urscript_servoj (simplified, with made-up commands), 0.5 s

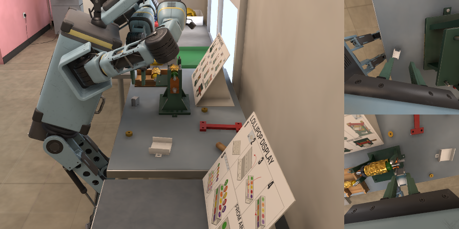R joints 140 34 -83 107 -63 104 -92, 406 -130 289, 0 -1 -100, -17 -99 1, 24. L joints 145 8 -103 130 -70 65 -6, 262 0 123, 1 0 -100, 87 -50 1, 42. Torso joints 430. Base. Camera 141 -1623 762, 15 88 -45, 98 -17 0
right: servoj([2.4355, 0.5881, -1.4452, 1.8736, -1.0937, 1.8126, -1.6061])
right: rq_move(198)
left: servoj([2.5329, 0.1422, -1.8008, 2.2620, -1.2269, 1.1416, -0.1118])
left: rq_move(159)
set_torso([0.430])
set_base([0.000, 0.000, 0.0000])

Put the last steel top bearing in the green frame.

right: servoj([2.4843, 0.5123, -1.5181, 1.8104, -1.0803, 1.7531, -1.6204])
right: rq_move(218)
left: servoj([2.5085, 0.0929, -1.8608, 2.3360, -1.3362, 1.0598, -0.0144])
